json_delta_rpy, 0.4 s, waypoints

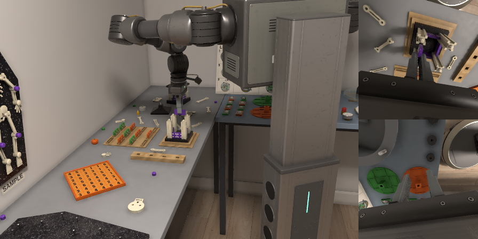R 463 -340 189, 0 1 -100, -95 30 0, 34. L 395 271 131, 0 1 -100, -87 50 0, 5. Base. Camera -998 624 655, 90 -22 -37, -26 -96 -5

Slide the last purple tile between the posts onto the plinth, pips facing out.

{"right": {"position": {"x": 0.1, "y": 0.2, "z": 0.0}}, "left": {"position": {"x": 0.0, "y": -0.2, "z": -49.9}, "grip": 0.00}, "base": {"forward": 0.1, "left": 0.0, "turn_left": 0.0}}
